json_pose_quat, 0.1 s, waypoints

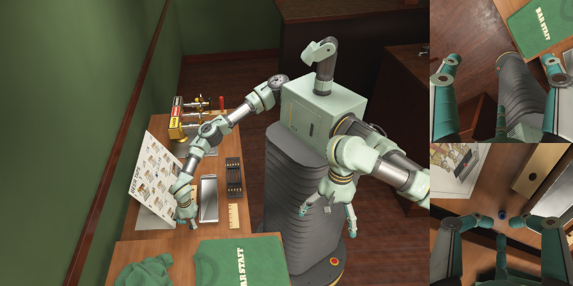R 607 -122 44, -3 -1 -100, -86 51 2, 29, tips 0 -23 133, 20 11 133, -19 11 133. L 334 360 450, 0 0 -100, 84 -54 0, 142, tips 0 82 147, 71 -41 147, -71 -41 147. Base. Camera 849 687 1204, -35 -68 -65, -86 51 -8
{"right": {"position": [0.607, -0.122, 0.044], "rotation": [0.017, 0.497, -0.867, -0.001], "gripper": 0.029, "thumb": [0.000, -0.023, 0.133], "index": [0.020, 0.011, 0.133], "middle": [-0.019, 0.011, 0.133]}, "left": {"position": [0.334, 0.360, 0.450], "rotation": [0.000, 0.878, 0.479, -0.002], "gripper": 0.142, "thumb": [0.000, 0.082, 0.147], "index": [0.071, -0.041, 0.147], "middle": [-0.071, -0.041, 0.147]}, "base": [0.000, 0.000, 0.000]}

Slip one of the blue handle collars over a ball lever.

{"right": {"position": [0.607, -0.123, 0.043], "rotation": [0.017, 0.492, -0.870, -0.001], "thumb": [0.000, -0.022, 0.132], "middle": [-0.020, 0.011, 0.133]}, "left": {"position": [0.334, 0.359, 0.450], "rotation": [0.000, 0.878, 0.479, -0.001]}}
